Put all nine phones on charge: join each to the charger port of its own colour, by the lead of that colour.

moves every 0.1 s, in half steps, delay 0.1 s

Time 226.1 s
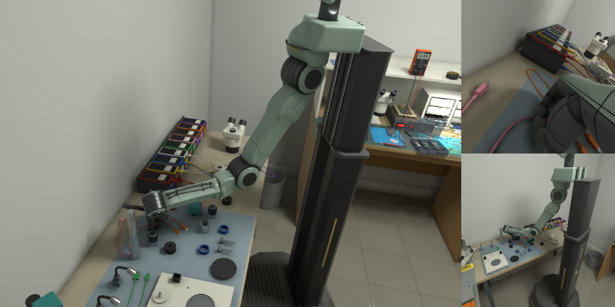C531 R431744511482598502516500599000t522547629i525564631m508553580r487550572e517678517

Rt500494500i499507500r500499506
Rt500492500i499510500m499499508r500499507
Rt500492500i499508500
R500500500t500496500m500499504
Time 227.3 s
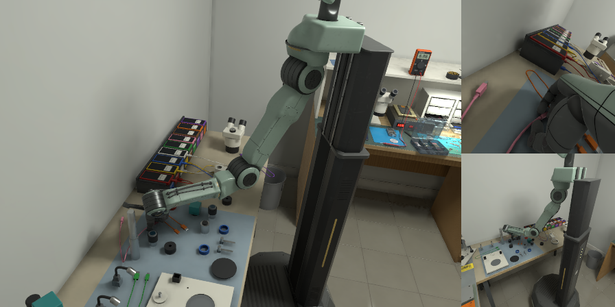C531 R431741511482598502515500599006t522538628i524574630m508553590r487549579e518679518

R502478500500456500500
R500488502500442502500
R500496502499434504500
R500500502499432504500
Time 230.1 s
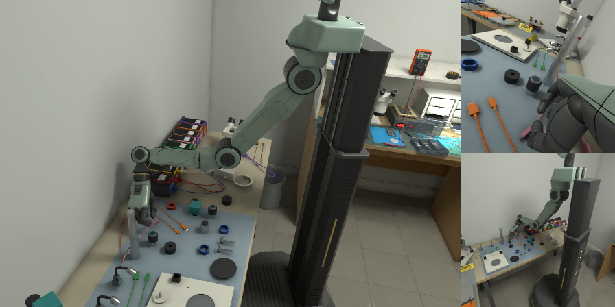C531 R431736509525597496486500401006t522538628i524574630m508553590r487549579e500670541

hold
hold
hold
R500500500500496502500
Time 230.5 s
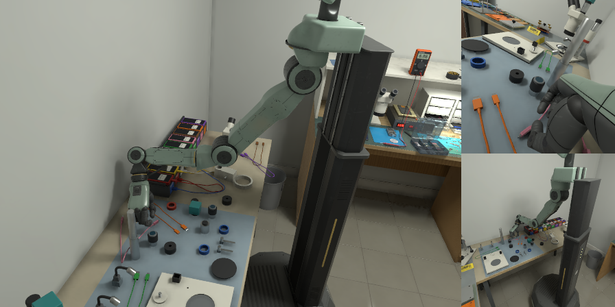C531 R431736509525597497490500401006t522538628i524574630m508553590r487549579e499670541

R502500500498488508500
R503502503497480514500
R505504503496476516500
R505502503496472518500
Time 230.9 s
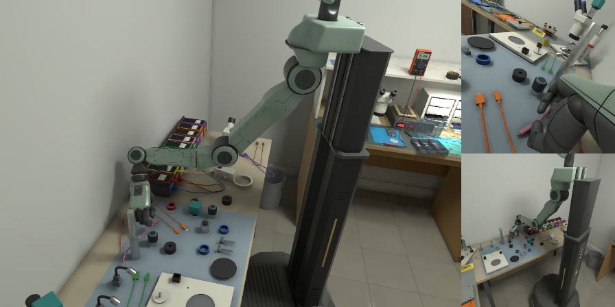C531 R431737510520598498499498400006t522538628i524574630m508553590r487549579e500670541

R505502505496470520500
R505502505496470520500
R507504506496472520500
R507504506496472520500
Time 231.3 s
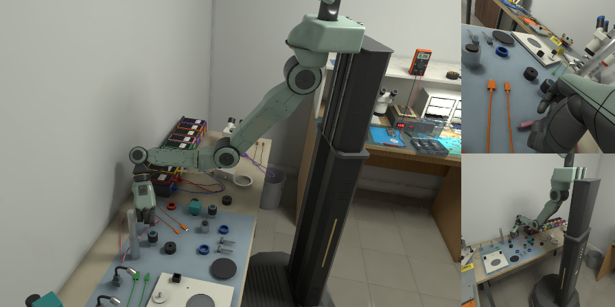C531 R431737511504600497524496403006t522538628i524574630m508553590r487549579e503672540

R507504506496470518500
R505502505496472518500
R505504505496474518500
R503510505497480514500
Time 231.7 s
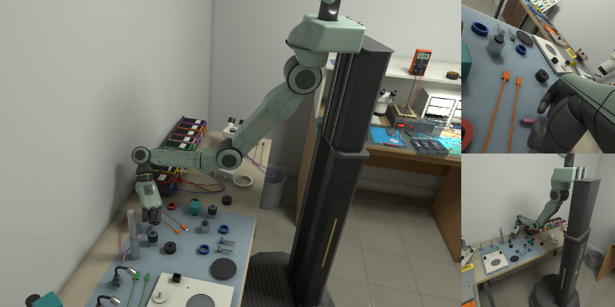C531 R432738512490599493545498411006t522538628i524574630m508553590r487549579e505674540

R502514502498486508500
R502520502
R498522502
R493514505
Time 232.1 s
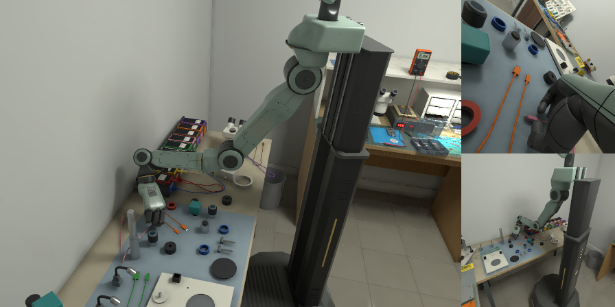C531 R432742513486599491553499415006t522538628i524574630m508553590r487549579e505674540

R488502508
R487498511
R490496510
R493484505
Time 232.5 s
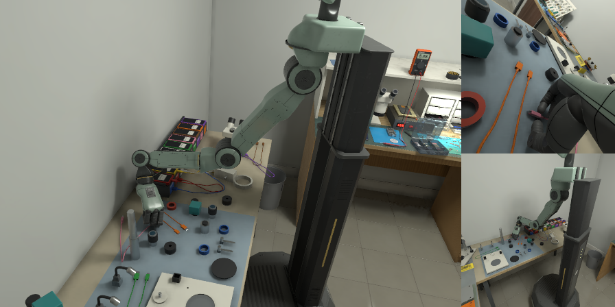C531 R430743514486599491553499415006t522538628i524575630m508553590r487549579e502672541

R497476497
R491476486
R483480476
R477484474
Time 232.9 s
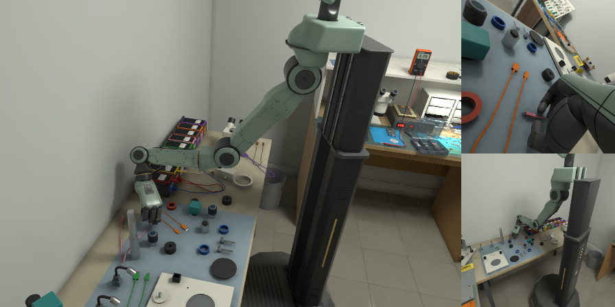C531 R428738513486599491553500415006t522538628i524575630m508553590r487549579e500670540

R481488477
R489492487
hold
hold
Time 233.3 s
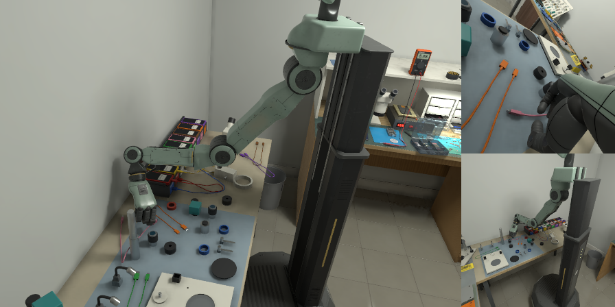C531 R425736509486599491553499415006t522538628i524575630m508553590r487549579e497668539

R504504501500494500500
R510508500502486500500
R515514499502478498500
R516518500503474497500
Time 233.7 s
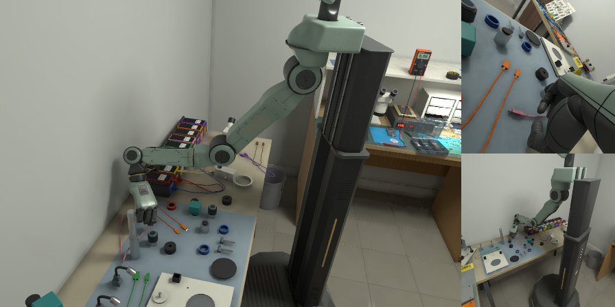C531 R426737509487599491559500419006t522538628i524575630m508553590r487549579e496667538

R512522501502478498500
R508524500500486500500
R506524501500494498500
R502520500
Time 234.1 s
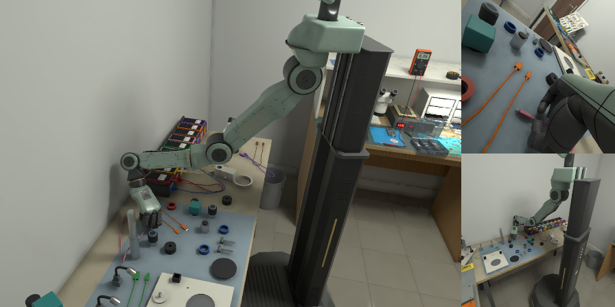C531 R429742509489599490570500428006t522538628i524575630m508553590r487549579e493664537

R500510500
hold
R500502500
hold
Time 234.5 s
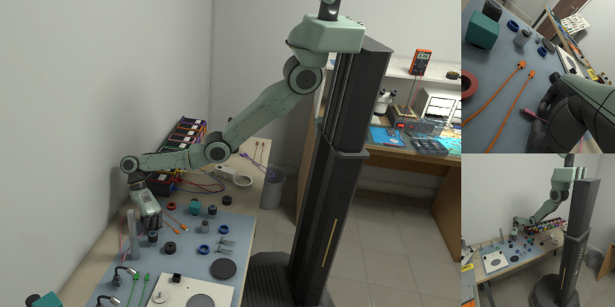C531 R429744509490599490570500428006t522538628i524574630m508553590r487549579e492664537

Rt500502500i500499501
Rt500506500i500496501
Rt500505500
Ri500495500
Rt500502500i500495500
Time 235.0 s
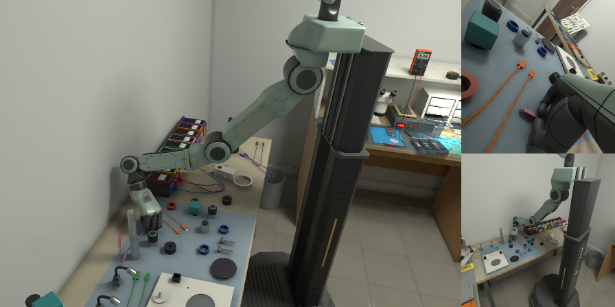C531 R429744509490599490570500428000t522543629i524571630m508553590r487549579e492664537

Rt500502500i501495500
Rt500503500i500496500
Rt500504500i500496500
Rt500504500i500496500
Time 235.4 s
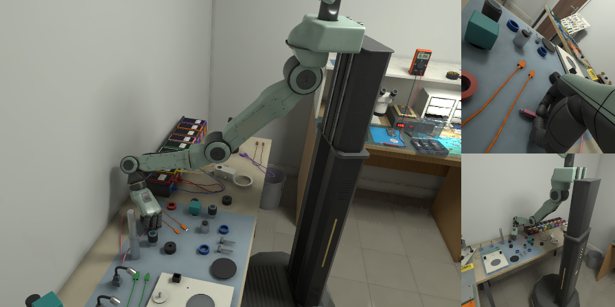C531 R429744509490599490570500428000t522546629i525566630m508553590r487549579e492664537

Rt500498500i500496500
Rt500501499i500498499
Rt501504498i501496498m500500498r500500498
Rt501507497i501495497m500499496r500500496
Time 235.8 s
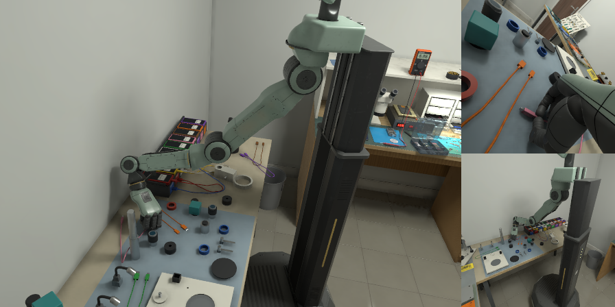C531 R429744509490599490570500428000t522545629i525565630m508553590r487549579e492664537

Rt501507497
Rm500500496r500500497
Rt501505498i501496498m500500496r500500497
Rt500503499i500497499m500500496r500500497
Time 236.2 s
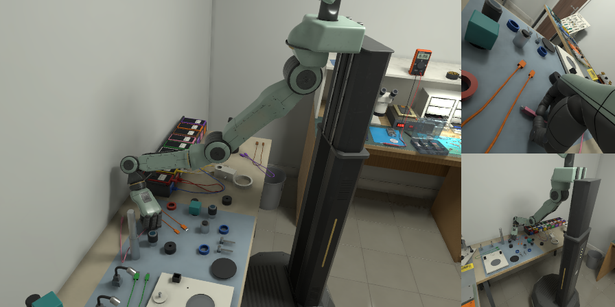C531 R429744509490599490570500428000t522547629i525565630m508553584r487549574e492664537

Rt500503498m500500496r500501497
hold
R500498500
R500484500t501504498i501496498
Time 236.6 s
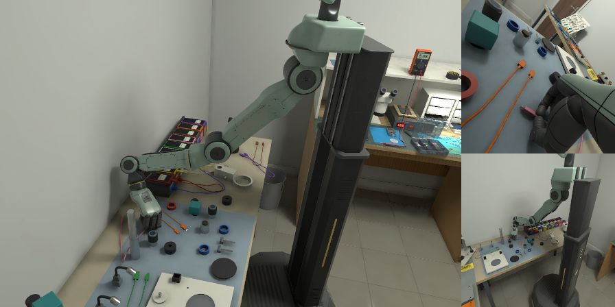C531 R429744509490599490570500428000t522547628i525565630m508553580r487550571e492664537

R500466500500502500500i501497498
R498452500501518494500
R496446499503536488500
R494446499504552482500
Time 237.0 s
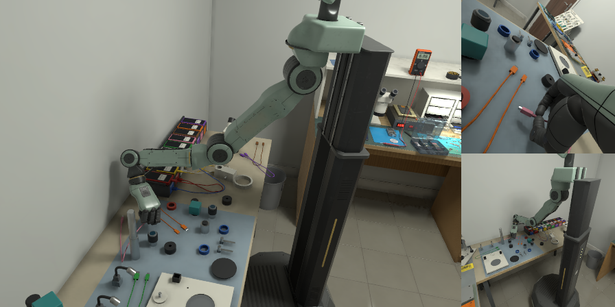C531 R428734509493599492559498419000t522547628i525565630m508553580r487550571e495667538

R492448498503564478500
R493452496503568478500
R492450498503568478500m500500501
R492452498503568478500
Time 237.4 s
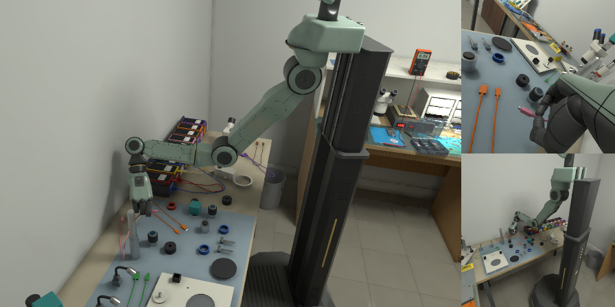C531 R427723508506600496512495401000t522547628i525565630m508552580r487550571e501671540

R490452500503568478500
R492452500499568477500
R493450503495568478500r500500501
R495452503488568481500
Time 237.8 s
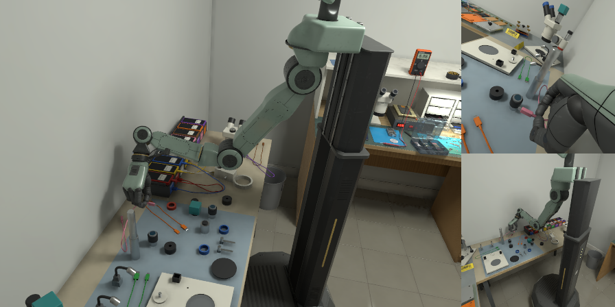C531 R426712508519597489460497408000t522547628i525565630m508552581r487550572e506675542

R495452503485568484500
R497452503483568486500
R497452503480568487500
R497454503480568487500
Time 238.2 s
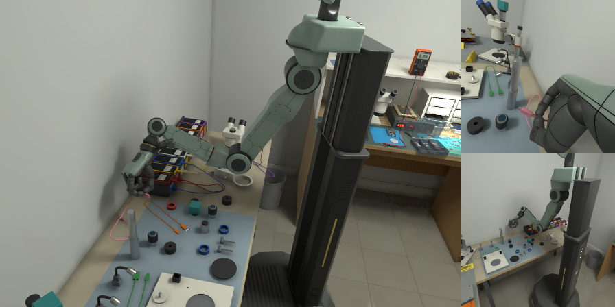C531 R425701508518592466419494442000t522547628i525565630m508552581r487550572e517681543

R497450503481566485500
R495432503477562484500
R492410500474556486500
R488392499474536490500
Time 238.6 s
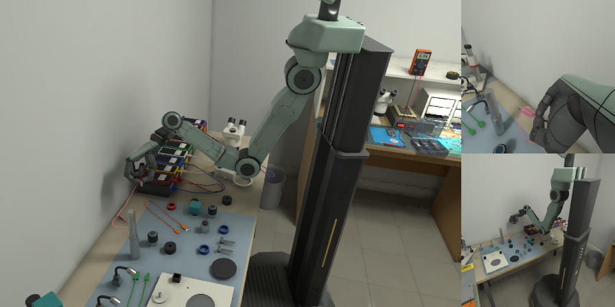C531 R423685508506583444401498487000t522547628i525565630m508552581r487550572e523683542

R484382496475514494500
R480376498474502496500
R480376499474498496500
R482376498476498499500
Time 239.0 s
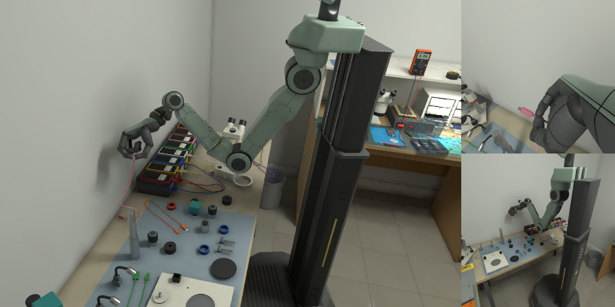C531 R419657507505570429400500493000t522547628i525565630m508552581r487550572e511677546

R484376498476500499500
R484376498476500499500m500501499r500500499
R482376496476500499500
R484376496480500498500
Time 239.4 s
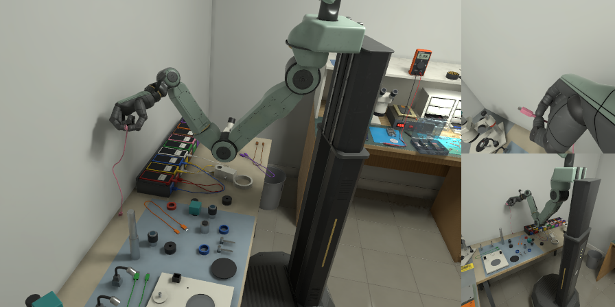C531 R416629506505556418400499493000t522547628i525565630m508553580r487550572e496667550

R490376498486500499500
R496384499492500500500m500499501
R500398500
R500424500
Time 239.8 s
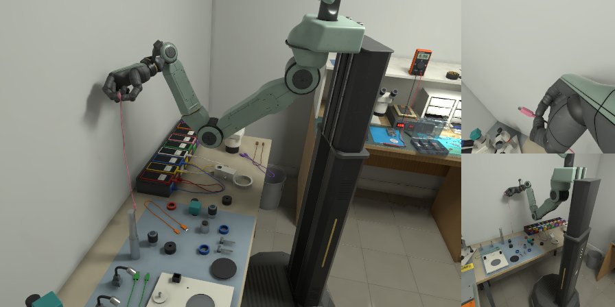C531 R414606505506551414400500493000t522547628i525565630m508553581r487550571e486656552

R500452500
R500478500r500500501
R500494500498500500500r499500500
Rt500502499i500498499m500501499
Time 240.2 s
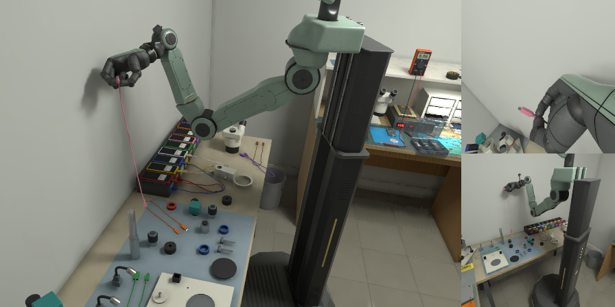C531 R414597505506550414400500493000t522547628i525565630m508552581r487550572e479648553

hold
hold
hold
Rm500500501
